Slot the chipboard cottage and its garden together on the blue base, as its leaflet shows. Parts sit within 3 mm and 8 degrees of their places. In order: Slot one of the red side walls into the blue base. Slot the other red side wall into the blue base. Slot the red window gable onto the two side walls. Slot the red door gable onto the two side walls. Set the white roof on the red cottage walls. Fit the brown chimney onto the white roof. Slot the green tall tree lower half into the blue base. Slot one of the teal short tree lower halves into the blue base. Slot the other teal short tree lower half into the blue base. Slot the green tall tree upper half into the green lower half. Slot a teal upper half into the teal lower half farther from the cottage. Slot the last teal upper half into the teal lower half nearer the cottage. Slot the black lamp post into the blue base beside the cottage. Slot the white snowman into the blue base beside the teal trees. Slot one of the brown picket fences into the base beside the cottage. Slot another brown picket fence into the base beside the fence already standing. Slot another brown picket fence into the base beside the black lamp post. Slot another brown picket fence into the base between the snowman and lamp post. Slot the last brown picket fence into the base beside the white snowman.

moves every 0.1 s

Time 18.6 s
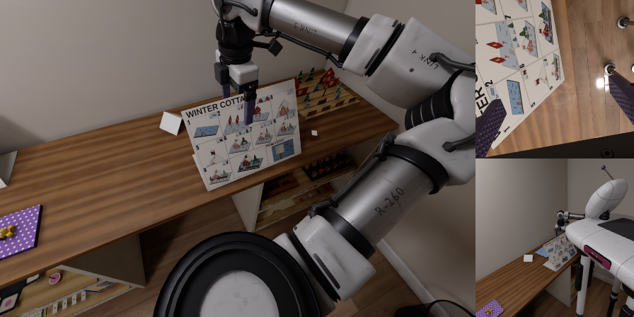C553 R501580352500600500546500411110e568536294 E500553

B533452521
B533453521
B533453521
B533454521
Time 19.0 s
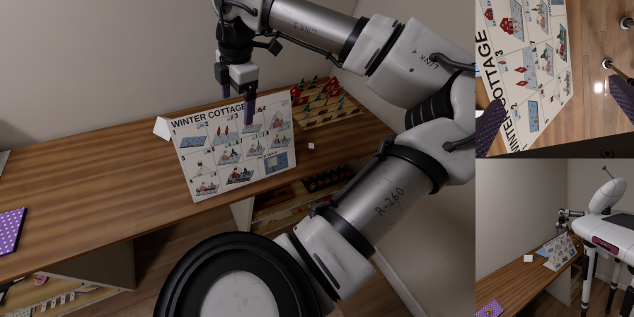C553 R501580352500600500546500411110e568536294 E500553

B532454520
B531455520
B531455520
B531456520
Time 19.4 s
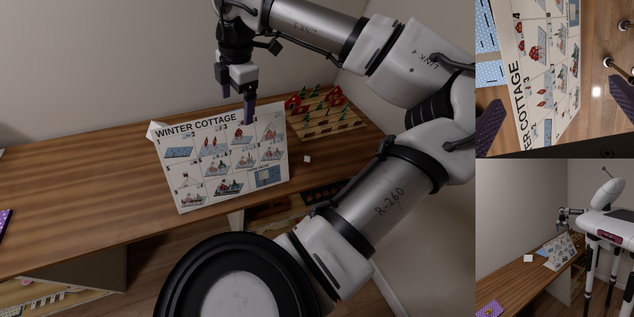C553 R501580352500600500546500411110e568536294 E500553

B530457519
B529458518
B529459518
B528459518
